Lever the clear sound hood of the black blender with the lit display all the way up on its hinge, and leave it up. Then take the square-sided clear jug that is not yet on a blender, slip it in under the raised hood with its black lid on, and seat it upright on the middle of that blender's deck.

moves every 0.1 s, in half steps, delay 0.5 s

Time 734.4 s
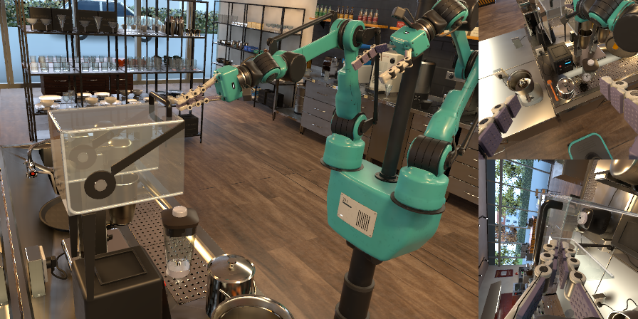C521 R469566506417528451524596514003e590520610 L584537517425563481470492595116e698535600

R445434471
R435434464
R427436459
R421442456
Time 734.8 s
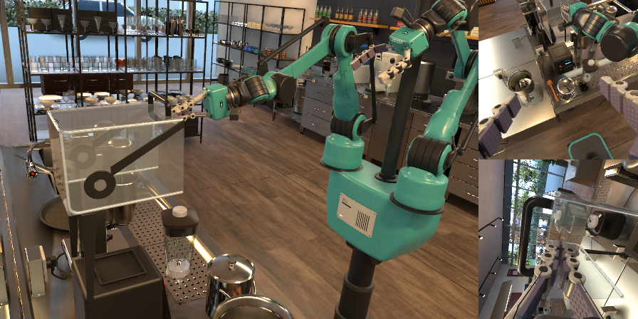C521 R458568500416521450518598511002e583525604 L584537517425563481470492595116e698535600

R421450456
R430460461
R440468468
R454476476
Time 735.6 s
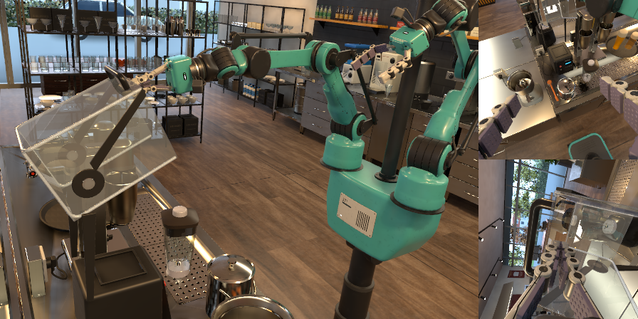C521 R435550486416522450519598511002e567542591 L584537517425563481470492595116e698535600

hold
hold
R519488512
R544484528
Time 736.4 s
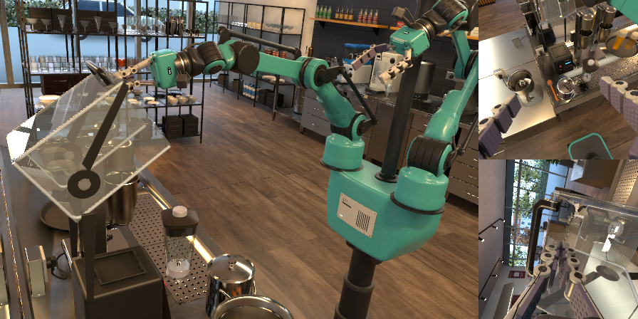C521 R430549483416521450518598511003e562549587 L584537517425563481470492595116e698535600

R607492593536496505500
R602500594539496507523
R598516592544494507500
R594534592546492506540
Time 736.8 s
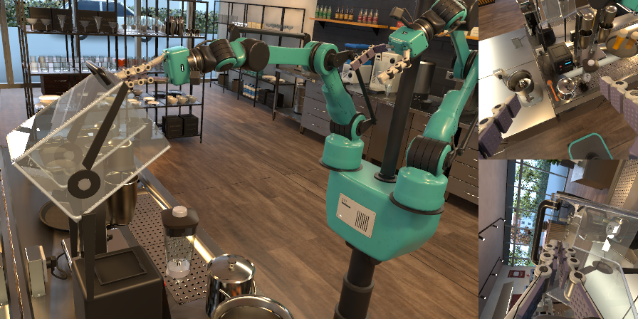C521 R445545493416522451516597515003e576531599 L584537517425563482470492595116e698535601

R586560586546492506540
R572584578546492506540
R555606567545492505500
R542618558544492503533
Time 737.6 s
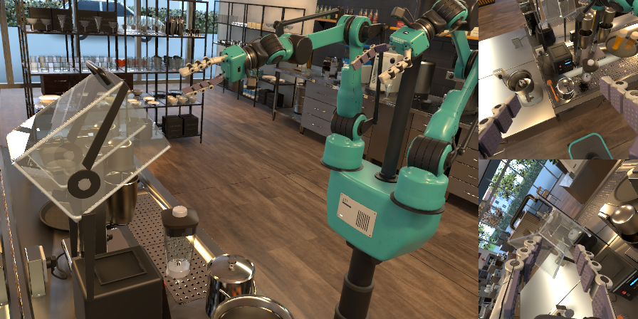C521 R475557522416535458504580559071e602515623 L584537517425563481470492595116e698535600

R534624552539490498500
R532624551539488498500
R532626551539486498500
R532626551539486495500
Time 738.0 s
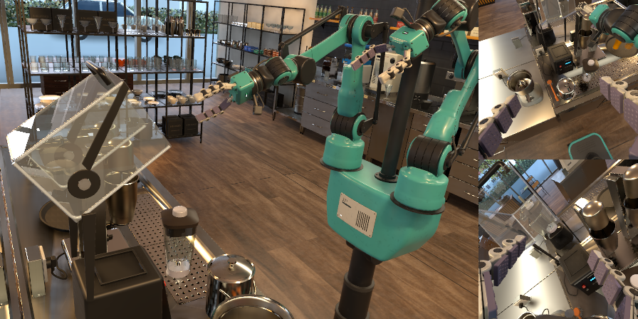C521 R479576529417542462499566575113e603515624 L584537517425563482470492595116e698535600

R532624551539486495500
R533624553539486495500
R533624553539484495500
R532624551537484495500
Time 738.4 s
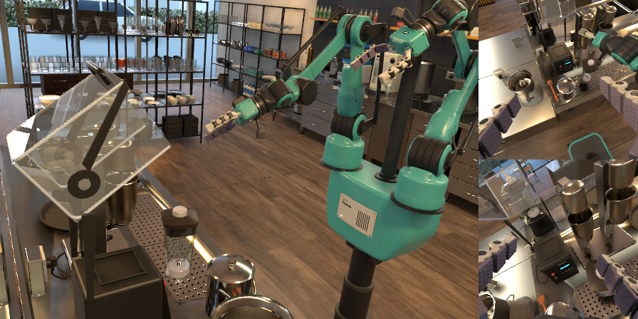C521 R484598538419549467493547588116e599516621 L584537517425563481470492595116e698535600

R532624551536482492500
R531618548533484493500
R528600542529486493500
R521576534523488494500
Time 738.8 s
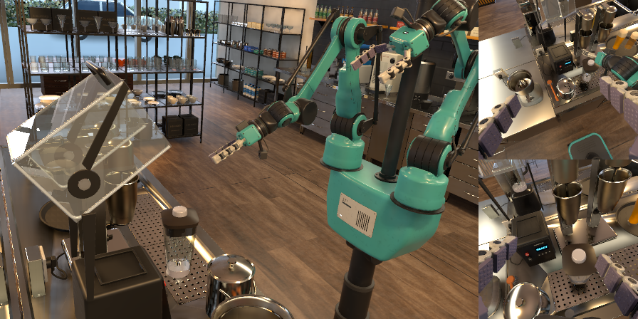C521 R489620546422556472485527595116e592519614 L584537517425563481470492595116e698535600

R514546521
hold
R504504505504500497500
R504498502
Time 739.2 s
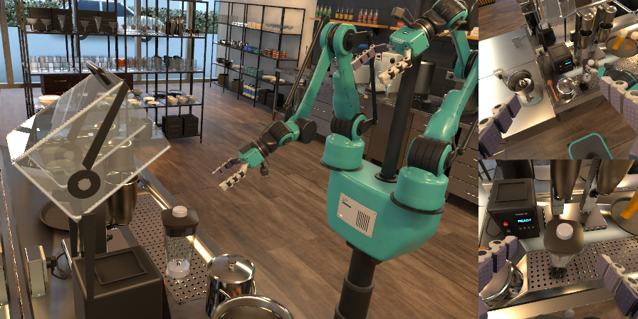C521 R494641554426563477476508597116e581525605 L584537517425563481470492595116e698535600

hold
hold
hold
hold
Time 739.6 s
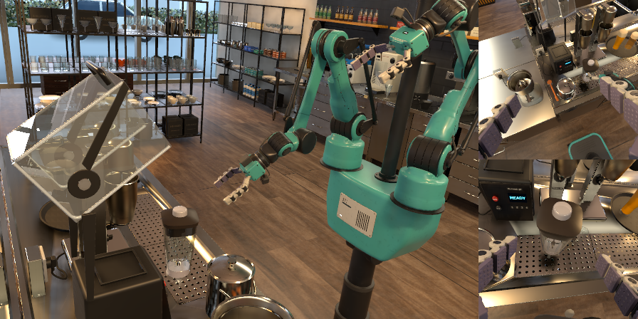C521 R496649558428566479472500596116e577528603 L584537517425563481470492595116e698535600

R502506501e500510500 L504506502e500508500
R502520501e500526500 L504522502e500524500
R502540501e498544499 L504542502e500542500
R502556501e494558495 L502556501e502552501
R502560501e490560493 L502560501e502556501
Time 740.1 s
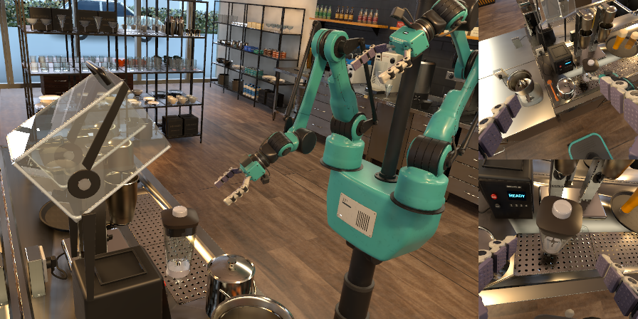C521 R496650558429567479472500596116e578528603 L584537517425563481470492595116e698535600

R502558501e492560494 L504558502e502556501
R502552501e496556498 L504554502e500554500
R503550504e500554500 L503550504e501554498
R503542504e507548508 L503542504e497550496
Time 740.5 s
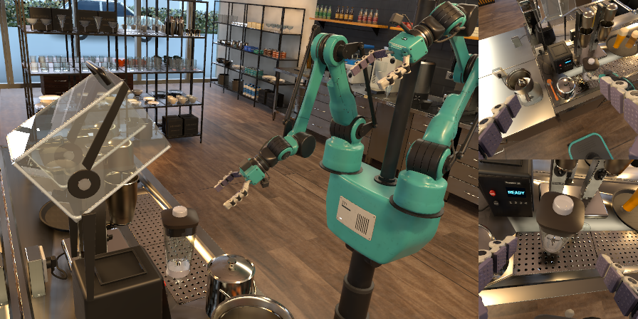C521 R496656558429567479472500596116e577534602 L584543517425563481470492595116e698541600

R501526503e509534509 L504526502e497538494
R502510501 L504510502
hold
hold
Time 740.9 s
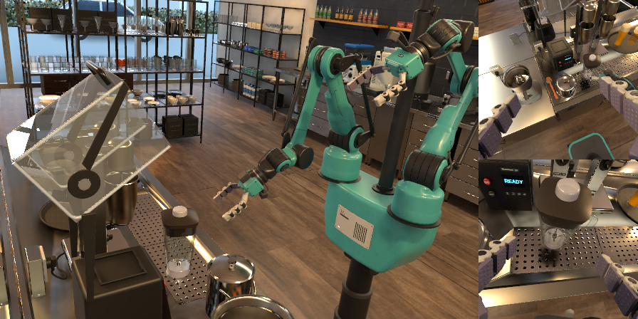C521 R496666558429567479472500596116e576544602 L584553517425563481470492595116e699550601

hold
R484510496
R467524489500502500500
R448536484
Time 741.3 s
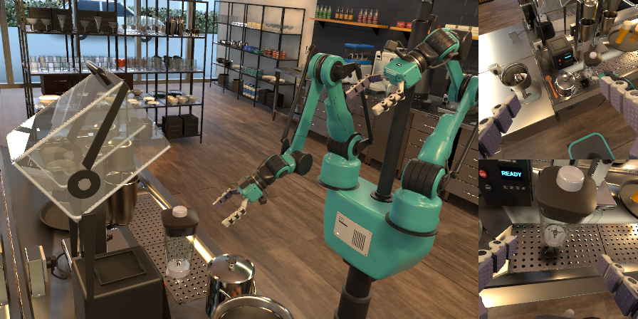C521 R496669558429567479472500596116e578548603 L584557517425563481470492595116e698555600

R440544482500502500500
R437544483500502500500
R439540483
R445532485500502500500
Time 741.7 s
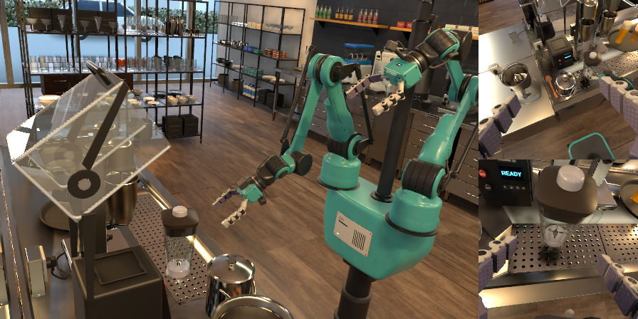C521 R494671557429567480472500596116e576550602 L584557517425563481470492595116e698555600

R452524488
R455520490
R455518490
R456518488
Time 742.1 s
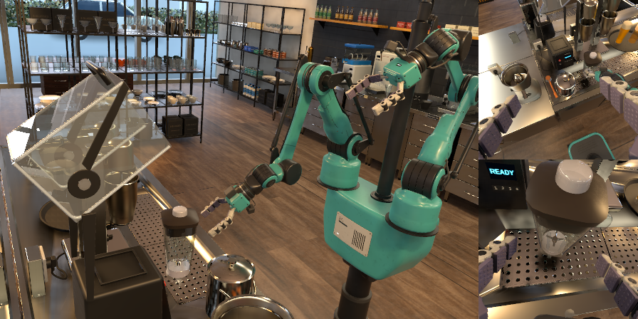C521 R483679554428567480474500596116e567557597 L584557517425563481470492595116e698555600

R456518488
R458516489
R462514491
R475508496
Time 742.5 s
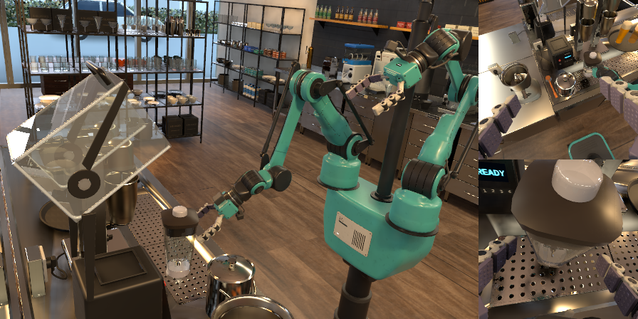C521 R475683551428567481474500597116e562563595 L584557517425563481470492595116e698555600

R489504499
hold
R502496501499500502460
R502496501499500502460
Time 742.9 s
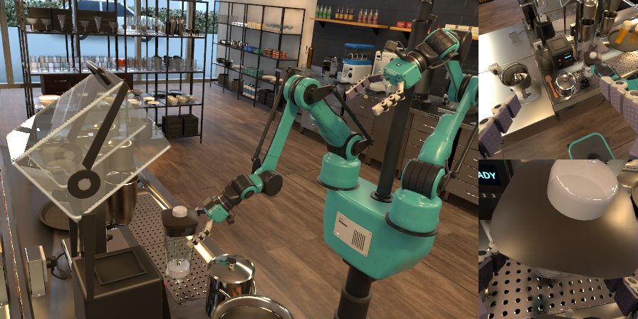C521 R467687549428567481474500597116e558567594 L584557517425563481470492595116e698555600

R502496501500500500460
R502498501500500500460
R502498501500500500490
R502498501500500500490
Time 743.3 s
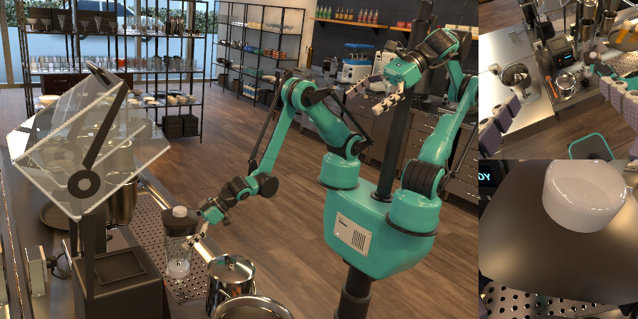C521 R466687549428567481474500597113e557568594 L584557517425563481470492595116e698555600

R502498501500500500490
hold
hold
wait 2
R503478499
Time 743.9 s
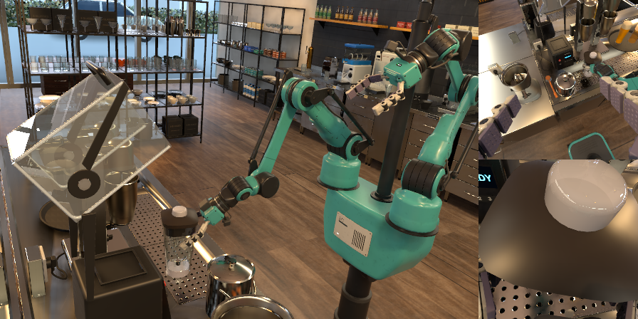C521 R466687549428567481474500597099e557568594 L584557517425563481470492595116e698555600

R504456497500498500500
R503420495
R505394494499496502500
R508372493499494502500
R508364493499494502500
R508364489501494503500
R507366483500492504500
R509372466500490504500
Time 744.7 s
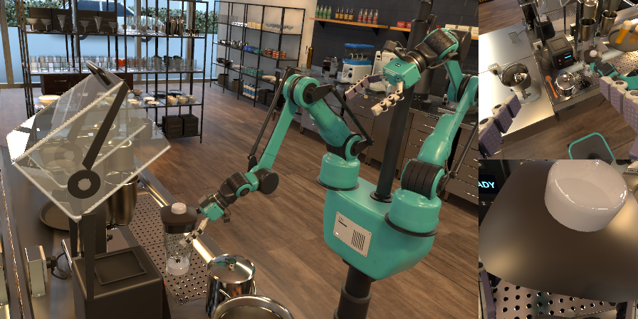C521 R465680548429568480473500596099e562561597 L583557517425563481470492595116e698555601

R513378450498488504500
R519392429498486504500
R523406413498484504500
R528428395498482504500
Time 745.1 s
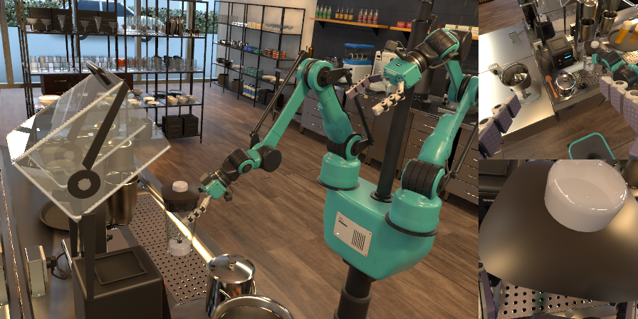C521 R466659546430568478470500595099e574549606 L584557517425563481470492595116e698555601

R528446386499482502500
R529462384499482502500
R529472393499484502500
R525480414499486502500
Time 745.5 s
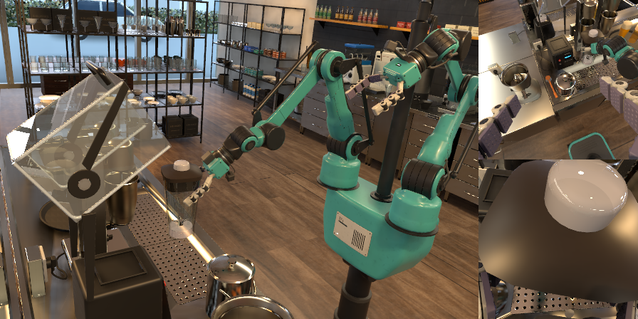C521 R468640537432568473463500593099e582544609 L584557517425563481470492595116e698555600

R519484438499490502500
R512488464
hold
hold
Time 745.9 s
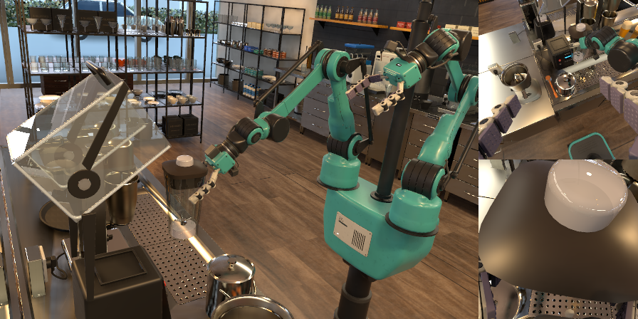C521 R472631518434568466454500589099e583545605 L584557517425563481470492595116e698555600

hold
hold
hold
R504494505
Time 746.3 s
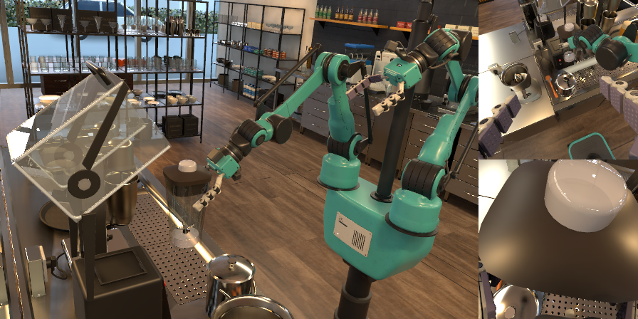C521 R475630507436567463450500586099e582546601 L584557517425563481470492595116e698555601

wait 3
R489494494
R470494484
R448496470
R430498461
R420498454
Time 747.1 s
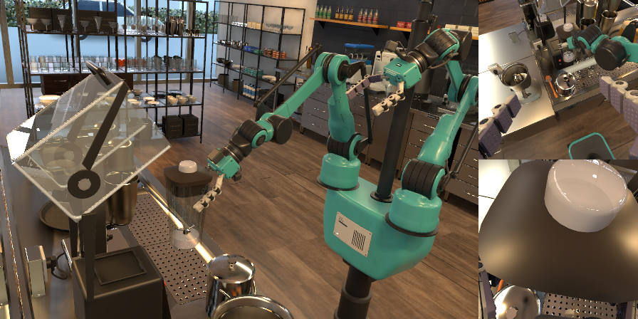C521 R475630507436567462449500586099e582546601 L584557517425563481470492595116e698555601

R416498453
R414498453
R414498453
R413496450
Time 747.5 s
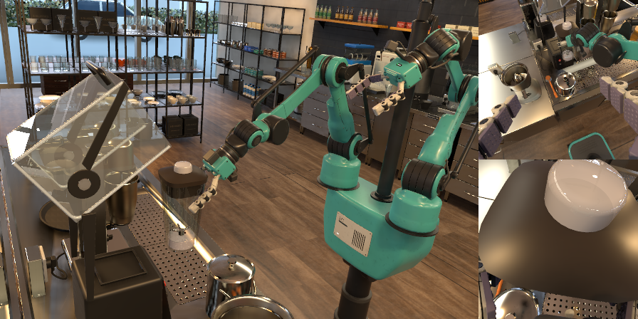C521 R469630504436567463449500586099e577551597 L584557517425563481470492595116e698555601

R415496451498498504500
R421496456
R432498462
R450500471
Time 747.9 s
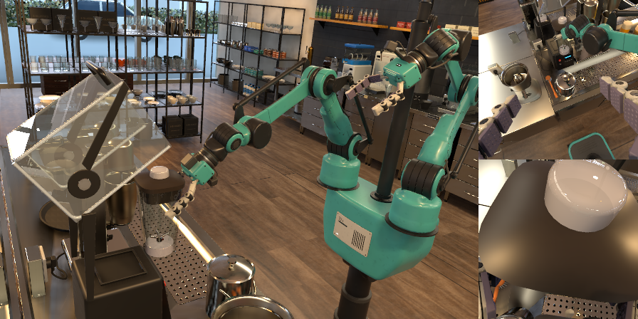C521 R454632495437568463449500586099e567562589 L584557517425563481470492595116e698555601

R467502481
R484506492
R496510500
R503514504
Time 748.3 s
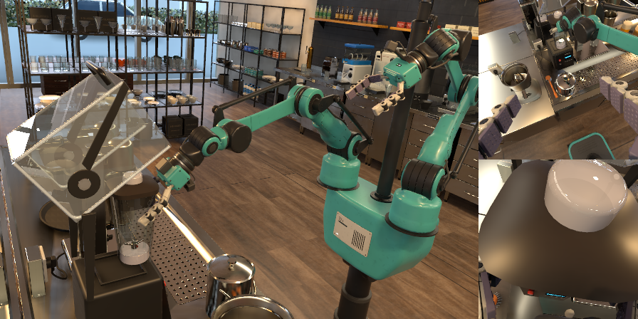C521 R440633486437568462449500586099e557579582 L584557517425563481470492595116e698555601

R504514505
R503508504
hold
hold
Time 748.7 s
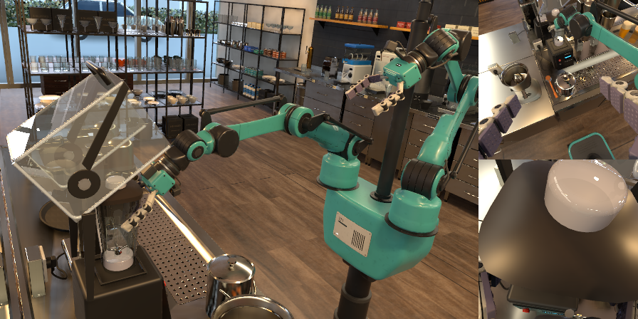C521 R433635482436567462449500586099e554588580 L584557517425563481470492595116e698555601

hold
hold
R503502504501500498517
hold
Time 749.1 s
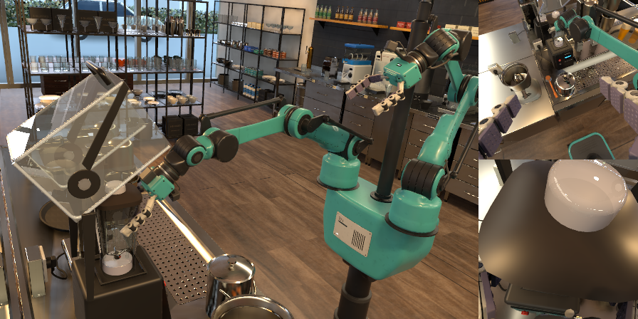C521 R433637482436566462449500586099e554589579 L584557517425563481470492595116e698555601

hold
hold
hold
hold
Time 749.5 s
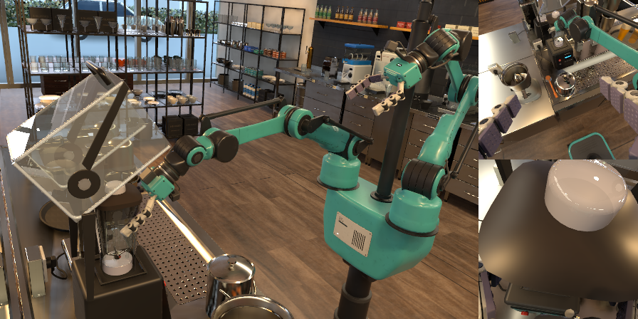C521 R433637482436567462449500586099e553589579 L584557517425563481470492595116e698555601

R512492507
R529488518
R550484529
R567480540
R578476545
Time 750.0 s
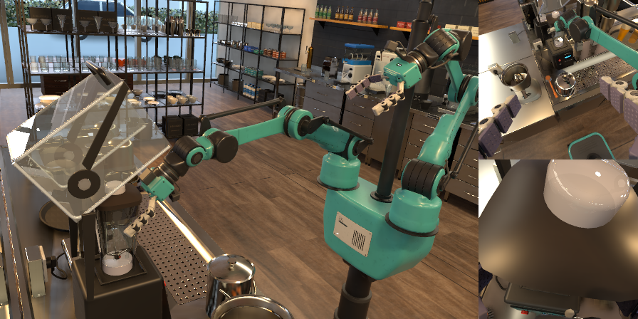C521 R434638482436567462449500586116e553589579 L584557517425563481470492595116e698555601

R580472549
R587470553
R596464557
R605460562
